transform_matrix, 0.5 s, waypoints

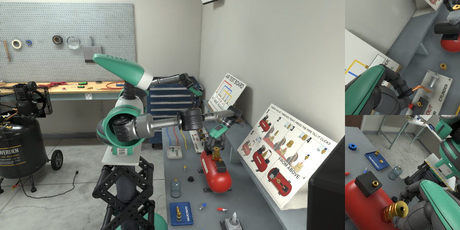R 485 -89 205, 0 0 -100, -95 -32 0, 28, tips 16 24 124, 24 67 126, 6 68 125, -10 40 60, -21 40 54. L 443 351 302, 1 0 -100, -87 50 -1, 8, tips 15 -35 123, 23 -58 125, 6 -58 125, -10 -43 56, -22 -42 51. Base. Camera 184 -1119 818, 6 93 -37, 100 -6 0
right matrix: 0.316 -0.949 -0.002 0.485 -0.949 -0.316 0.001 -0.089 -0.002 0.002 -1.000 0.205; gripper: 0.028; thumb: 0.016 0.024 0.124; index: 0.024 0.067 0.126; middle: 0.006 0.068 0.125; ring: -0.010 0.040 0.060; little: -0.021 0.040 0.054
left matrix: -0.501 -0.866 0.008 0.443 -0.866 0.501 0.004 0.351 -0.007 -0.005 -1.000 0.302; gripper: 0.008; thumb: 0.015 -0.035 0.123; index: 0.023 -0.058 0.125; middle: 0.006 -0.058 0.125; ring: -0.010 -0.043 0.056; little: -0.022 -0.042 0.051
base: 0.000 0.000 0.000

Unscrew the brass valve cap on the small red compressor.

right matrix: 1.000 -0.011 -0.007 0.485 -0.011 -1.000 0.001 -0.090 -0.007 -0.001 -1.000 0.205; gripper: 0.013; thumb: 0.015 0.045 0.118; index: 0.022 0.053 0.122; middle: 0.006 0.058 0.121; ring: -0.010 0.042 0.057; little: -0.021 0.042 0.051
left matrix: -0.501 -0.866 0.008 0.443 -0.866 0.501 0.003 0.351 -0.007 -0.006 -1.000 0.302; gripper: 0.000; thumb: 0.018 -0.047 0.119; index: 0.023 -0.051 0.123; middle: 0.005 -0.052 0.123
